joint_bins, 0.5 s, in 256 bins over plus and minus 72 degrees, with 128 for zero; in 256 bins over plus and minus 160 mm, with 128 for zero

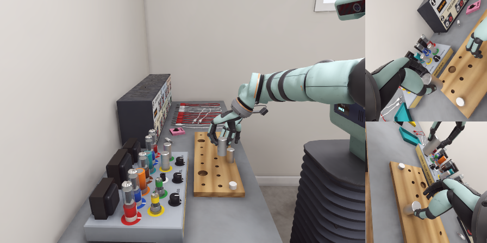R joints 64 47 -52 118 76 -87 68, 481 -59 105, 0 1 -100, 81 58 1, 42, tips 13 12 105, 18 67 105, 4 67 105. L joints 106 59 -91 111 85 -69 90, 535 91 182, 0 0 -100, -97 26 -1, 23, tips 13 -20 104, 17 -56 105, 3 -55 105. Torso joints 226. Base. Camera 619 749 494, 5 -94 -35, -100 -4 -3

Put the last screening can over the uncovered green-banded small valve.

125 127 127 127 123 130 126 135 128 128 128 128 128 128 128 128 128 128 128 128 128 128 128 128 26 128 128 128 128 128 128 128 128 128 128 128 128 128
